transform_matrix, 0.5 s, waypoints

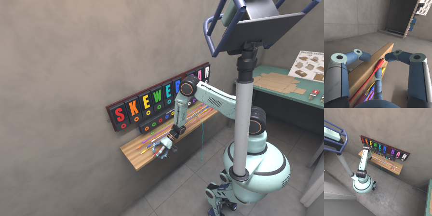R 371 386 801, 4 88 -48, 36 43 82, 35, tips 0 -26 133, 22 12 132, -22 13 133. Base. Camera -243 711 1661, 68 -47 -56, -62 -78 -10
matrix: -0.930 0.365 0.041 0.371 0.208 0.433 0.877 0.386 0.303 0.824 -0.478 0.801; gripper: 0.035; thumb: 0.000 -0.026 0.133; index: 0.022 0.012 0.132; middle: -0.022 0.013 0.133
base: 0.000 0.000 0.000

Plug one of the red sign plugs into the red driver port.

matrix: -0.932 0.361 0.034 0.371 0.201 0.437 0.877 0.386 0.301 0.824 -0.480 0.801; gripper: 0.019; thumb: 0.000 -0.017 0.133; index: 0.014 0.009 0.132; middle: -0.015 0.008 0.133
